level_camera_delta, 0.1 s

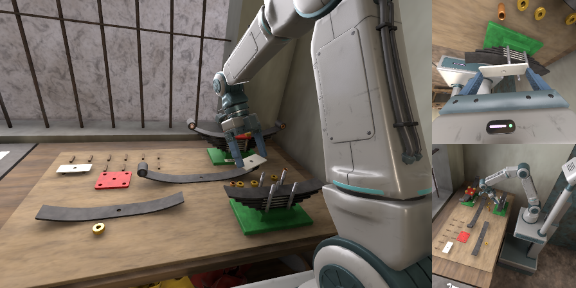R 135 281 511, 40 81 -43, 73 0 68, 97. Base. Camera 462, 5 44 90, 99 -11 0

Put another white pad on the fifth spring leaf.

R529493488499520500496 B500500500
